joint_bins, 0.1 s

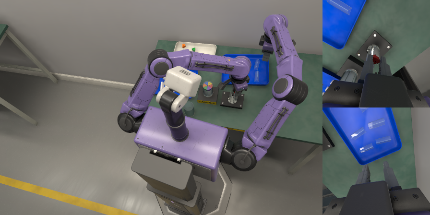R joints 132 20 36 66 -10 -96 -38, 610 -223 152, 0 0 -100, 100 -2 0, 34. L joints 140 -15 57 81 -7 -78 36, 401 -138 107, 1 0 -100, -80 -60 -1, 18. Torso joints 592. Base. Camera -252 -227 1257, 35 31 -88, 37 -91 -17

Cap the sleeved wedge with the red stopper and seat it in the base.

128 128 128 128 128 128 128 82 128 128 128 128 128 128 128 99 128 128 128 128
